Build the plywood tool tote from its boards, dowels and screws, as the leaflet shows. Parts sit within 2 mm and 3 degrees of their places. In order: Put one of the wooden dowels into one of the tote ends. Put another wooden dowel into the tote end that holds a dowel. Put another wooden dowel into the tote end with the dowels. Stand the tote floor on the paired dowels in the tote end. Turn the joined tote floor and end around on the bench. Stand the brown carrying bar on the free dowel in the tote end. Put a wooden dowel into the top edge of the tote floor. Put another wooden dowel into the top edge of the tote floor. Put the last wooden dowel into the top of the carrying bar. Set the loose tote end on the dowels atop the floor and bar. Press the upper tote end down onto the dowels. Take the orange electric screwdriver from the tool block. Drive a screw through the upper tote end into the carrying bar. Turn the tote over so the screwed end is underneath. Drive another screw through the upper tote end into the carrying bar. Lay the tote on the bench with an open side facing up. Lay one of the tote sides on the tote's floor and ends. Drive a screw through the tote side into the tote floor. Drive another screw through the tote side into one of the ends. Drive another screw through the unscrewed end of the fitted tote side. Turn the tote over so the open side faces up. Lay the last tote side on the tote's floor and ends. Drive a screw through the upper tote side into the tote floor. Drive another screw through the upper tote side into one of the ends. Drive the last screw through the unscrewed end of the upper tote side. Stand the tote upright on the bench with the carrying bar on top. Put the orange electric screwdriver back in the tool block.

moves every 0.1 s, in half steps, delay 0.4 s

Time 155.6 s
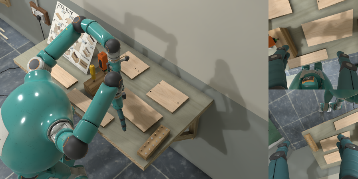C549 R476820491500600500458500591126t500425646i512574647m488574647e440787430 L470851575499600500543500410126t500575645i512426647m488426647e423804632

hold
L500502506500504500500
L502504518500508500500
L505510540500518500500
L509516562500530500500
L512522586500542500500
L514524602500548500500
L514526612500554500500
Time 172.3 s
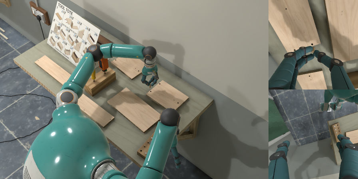C549 R529820444500600500449500586126t500425646i512574647m488574647e499787380 L515883594500600500410500457000t500509645i512491647m488496645e441831604

L500502500
hold
hold
hold
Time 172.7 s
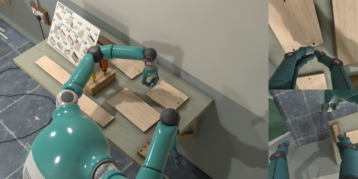C549 R529820443500600500449500586126t500425646i512574647m488574647e499787380 L515887595500600500410500457000t500509645i512491647m488496645e441832604

L500502498500500498500
hold
L498504498500500496500
L498508496500500494500
L498510496498500492500
L500508494498500492500
L500506496
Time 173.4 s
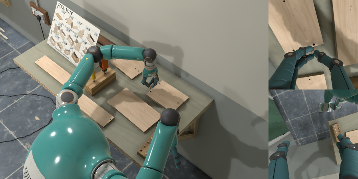C549 R529820443500600500449500586126t500425646i512574647m488574647e499787380 L515887595501600500410501457000t500509645i512491647m488496645e440833604

L500504498500500498500
L500502500500500498500
hold
hold
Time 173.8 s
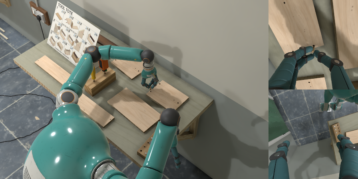C549 R529820443500600500449500586126t500425646i512574647m488574647e499787380 L515889594506600499410505457000t500509645i512491647m488496645e437833605

hold
L500500498
hold
L502502498
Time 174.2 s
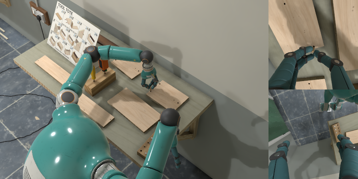C549 R529820443500600500449500586126t500425646i512574647m488574647e499787380 L515889593507600499410506457000t500509645i512491647m488496645e437834606

L502504496
L502504498
L502506500
L500506502
L500508502e498496500
L500506502
L500504500
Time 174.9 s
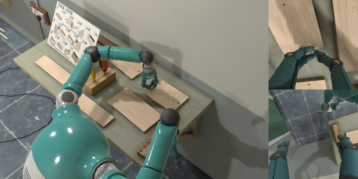C549 R529820443500600500449500586126t500425646i512574647m488574647e499787380 L515890593507600499410506457000t500509645i512491647m488496645e437834605

L498504500
hold
L500502500
hold
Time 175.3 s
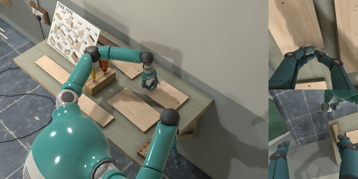C549 R529820443500600500449500586126t500425646i512574647m488574647e499787379 L515891593507600499410506457000t500509645i512491647m488496645e437834605

hold
hold
hold
L500502500
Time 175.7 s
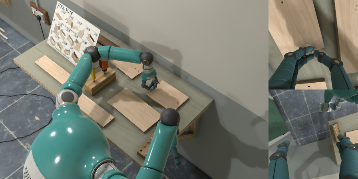C549 R529820443500600500449500586126t500425646i512574647m488574647e499787380 L515892593507600499410506457000t500509645i512491647m488496645e437834605

hold
L500504500
hold
L500504500
hold
Li500505498
Lm500501500
hold
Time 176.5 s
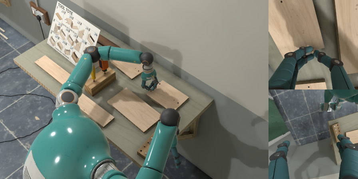C549 R529820443500600500449500586126t500425646i512574647m488574647e499787379 L515892593507600499410506457000t500509645i512491647m488496645e437834606

Li500504498
Lt500499500i500501500
Lt500501500i500499500m500499500
Lt500502500i500498500m500497500
Lt500504500i500496500m500495500
Lt500505500i500495500m500494500
Lt500507500i500494500m500491501
Lm500492501
Lm500494501
Lm500496501
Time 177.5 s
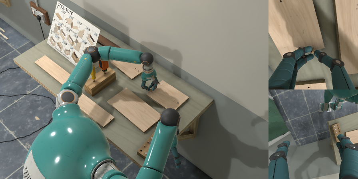C549 R529820443500600500449500586126t500425646i512574647m488574647e499787379 L515893593507600499410506457006t500513645i512487647m488492645e437834606

hold
hold
hold
L500494500
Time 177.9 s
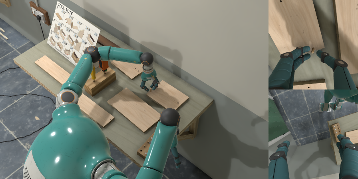C549 R529820443500600500449500586126t500425646i512574647m488574647e499787379 L515893593507600499410506457017t500518645i512483647m488484647e437834606

L500488500
L500480498
L500474490500504500500
L497470470500510500500
L495472444500518502500
L492476414502526502500
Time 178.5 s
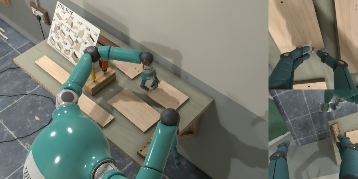C549 R529820443500600500449500586126t500425646i512574647m488574647e499787379 L515891593507600499410506457017t500518645i512483647m488483647e437833605

L492484392502534502500
L489488378502538502500
L489488374502538504500e548486477
L489488374502538504500
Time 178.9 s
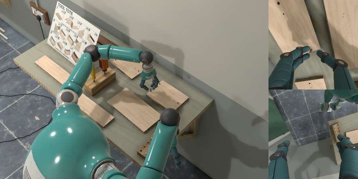C549 R529820443500600500449500586126t500425646i512574647m488574647e499787379 L514885585506600498406506466017t500518645i512483647m488483647e439831604

L489490374500540502500
L489490372500540502500
L489490372502540504500
L491488372502540504500e575486438
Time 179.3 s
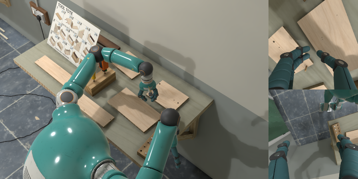C549 R529820443500600500449500586126t500425646i512574647m488574647e499787379 L512882558505600499400504493017t500518645i512483647m488483647e449828599

L491490374500538502500e571486433
L489490378500538502500e568490425
L490492384500536502500e564490421
L492504402500530502500
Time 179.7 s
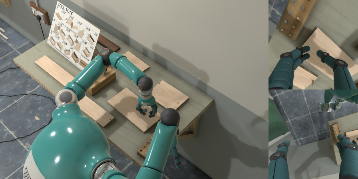C549 R529820443500600499449500586126t500425646i512574647m488574647e499787380 L509880531502600499403502523017t500518645i512483647m488483647e464827588

L494518426500524502500
L497526456500514500500
L500530480500506500500
L500526494
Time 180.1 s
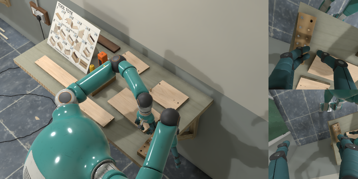C549 R529820443500600500449500586126t500425646i512574647m488574647e499787380 L507878505501600500413501549017t500518645i512483647m488483647e478825572

L500518500
hold
hold
L500500500
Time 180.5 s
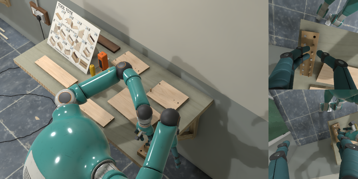C549 R529820443500600500449500586126t500425646i512574647m488574647e499787380 L506883497500600500417500556017t500518645i512483647m488483647e481828567

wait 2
L500502500
L500504500
L500510500
L500514500500502500500
L500518502
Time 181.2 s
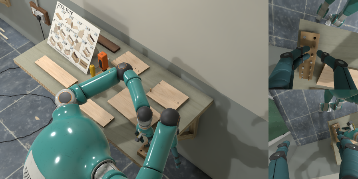C549 R529820443500600500449500586126t500425646i512574647m488574647e499787380 L506885497500600500417500556017t500518645i512483647m488483647e481829567

L500520502
L500518500
L500514498
L502510500
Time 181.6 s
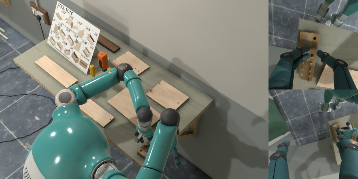C549 R529820443500600500449500586126t500425646i512574647m488574647e499787380 L506887497500600500418500557017t500518645i512483647m488483647e481830567

L500506500
L500504502
hold
hold
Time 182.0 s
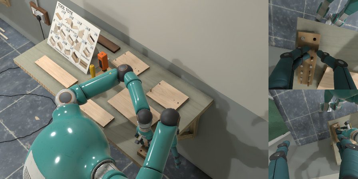C549 R529820443500600500449500586126t500425646i512574647m488574647e499787380 L506891497500600500418500557017t500518645i512483647m488483647e482832567

Li500499500m500499500
Lt500497500i500503500m500503500
L500502502t500496500i500504500m500505500
L500498502t500496500
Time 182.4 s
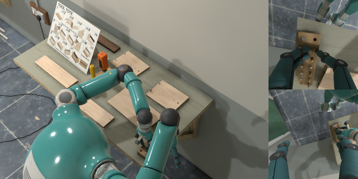C549 R529820443500600500449500586126t500425646i512574647m488574647e499787380 L506891497500600500418500557017t500518645i512484646m488484646e482832567

Lt500496500i500504500m500505500
Lt500496500i500504500m500505500
Lt500496500i500504500m500505500
Lt500496500i500505500m500505500
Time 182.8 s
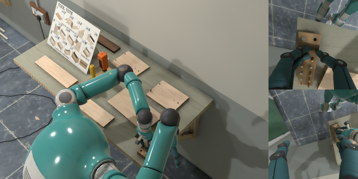C549 R529820443500600500449500586126t500425646i512574647m488574647e499787380 L506891497500600500418500557012t500515645i512486646m488486647e482832567

Lt500496500i500505500m500505500
Lt500499499i500501499m500501499
Lt500497498i500503498m500501499
hold
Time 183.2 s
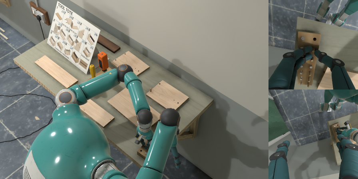C549 R529820443500600500449500586126t500425646i512574647m488574647e499787380 L506891497500600500418500557002t500510645i512490647m488492647e481832567

Lt500496499i500504499m500502500
hold
hold
Li500505498m500501499
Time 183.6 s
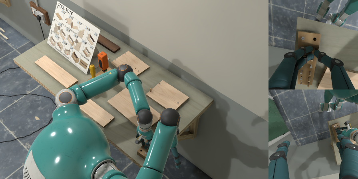C549 R529820443500600500449500586126t500425646i512574647m488574647e499787380 L506891497500600500418500557000t500509645i512491646m488495646e482832567

Li500506498
hold
L500498500
L500494500
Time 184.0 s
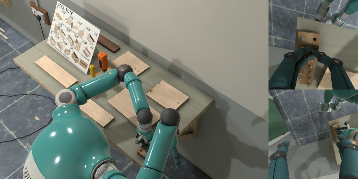C549 R529820443500600500449500586126t500425646i512574647m488574647e499787380 L506891497500600500418500557000t500508645i512490647m488496646e482832567

L500488498
L500480498
L500472502500498500500
L500468510500496500500
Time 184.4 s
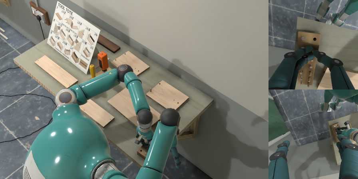C549 R529820443500600500449500586126t500425646i512574647m488574647e499787380 L506890497500600500418500557000t500509645i512491647m488497645e481832567

L502470522500492500500
L507476540500486500500
L511484558500480500500
L514494576500474500500e463490551
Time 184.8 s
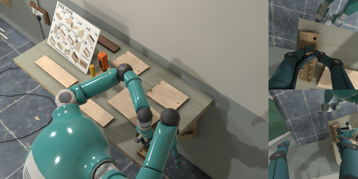C549 R529820443500600500449500586126t500425646i512574647m488574647e499787380 L506886497500600500417500556000t500509645i512491647m488497645e481829568

L516498588500470500500e457494555
L516498592500470500500
L516498590500470500500
L516500590500470500500
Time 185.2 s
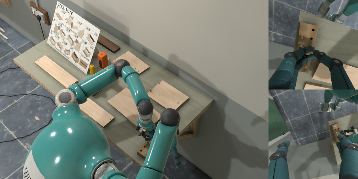C549 R529820443500600500449500586126t500425646i512574647m488574647e499787380 L508881507500600500411500546000t500509645i512491647m488497645e475827576

L516498590500470500500
L516498590502470500500
L516498590502470500500
L518498590500470500500
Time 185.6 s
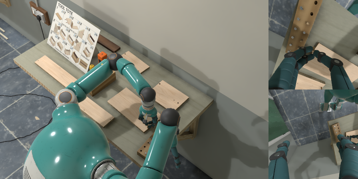C549 R529820443500600500449500586126t500425646i512574647m488574647e499787379 L512881526500600500403500525000t500509645i512491647m488497645e466827587

L518498590500470498500
L516500590500470498500
L516498588500470500500
L516498590500470500500e478492512
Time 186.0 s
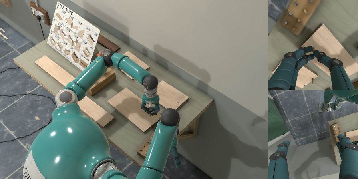C549 R529820443500600500449500586126t500425646i512574647m488574647e499787379 L515880546500600500400500503000t500509645i512491647m488497645e457828594

L516498590502470500500
L518496590502470500500
L518498590500470500500
L516500590500470500500
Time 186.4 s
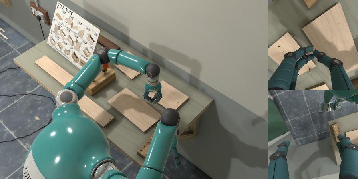C549 R529820443500600500449500586126t500425646i512574647m488574647e499787379 L519880565500600500402500480000t500509645i512491647m488497645e451828598

L516498590502470498500
L516498588502472498500
L516502582500474500500
L513512570500476500500
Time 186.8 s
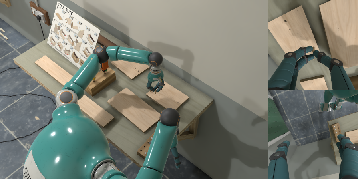C549 R529820443500600500449500586126t500425646i512574647m488574647e499787379 L523880585500600500409500458000t500509645i512491647m488497645e450828599

L511522552502482500500
L507528532502490500500
L502530516500494500500
L502524506
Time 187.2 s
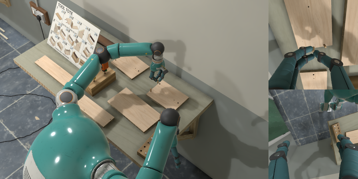C549 R529820443500600500449500586126t500425646i512574647m488574647e499787379 L526880603500600500420500440000t500509645i512491647m488497645e452830598

L502514500
L500506498
hold
hold
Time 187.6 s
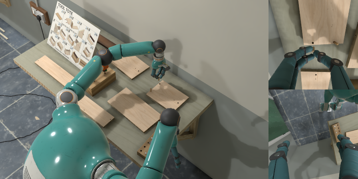C549 R529820443500600500449500586126t500425646i512574647m488574647e499787379 L527886609500600500424500434000t500509645i512491647m488497645e454833597

hold
hold
L500500500500500498500
L500502500
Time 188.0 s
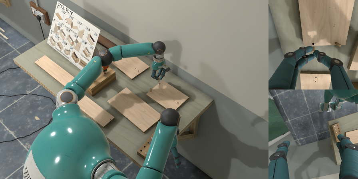C549 R529820443500600500449500586126t500425646i512574647m488574647e499787379 L527887609500600500424500434000t500509645i512491647m488497645e454833597

L502504498500500496500
L504506496500502494500
L504506496498500494500
L502506496498500496500
L502504498500500496500
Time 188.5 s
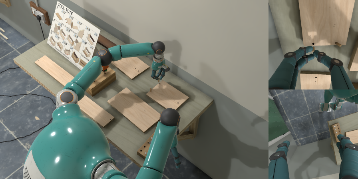C549 R529820443500600500449500586126t500425646i512574647m488574647e499787380 L528888609502600500424501434000t500509645i512491647m488497645e453833598

L502504500
L500502500
hold
hold
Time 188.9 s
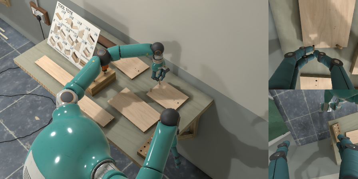C549 R529820443500600500449500586126t500425646i512574647m488574647e499787379 L528889608505600499424504435000t500509645i512491647m488497645e451834599

L500502498
hold
L502502498
L502504498
L502506498
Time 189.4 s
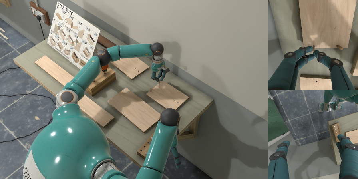C549 R529820443500600500449500586126t500425646i512574647m488574647e499787380 L528889608506600499424504435000t500509645i512491647m488497645e451834599

L500506500
L500506500
L498508502
L498508502
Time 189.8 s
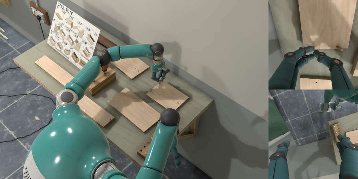C549 R529820443500600500449500586126t500425646i512574647m488574647e499787380 L529890608506600499424504435000t500509645i512491647m488497645e451835599

hold
L500506500
hold
hold
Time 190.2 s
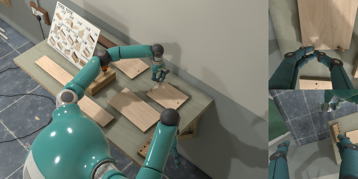C549 R529820443500600500449500586126t500425646i512574647m488574647e499787379 L528891608506600500424504435000t500509645i512491647m488497645e451835599

hold
hold
hold
L500506502
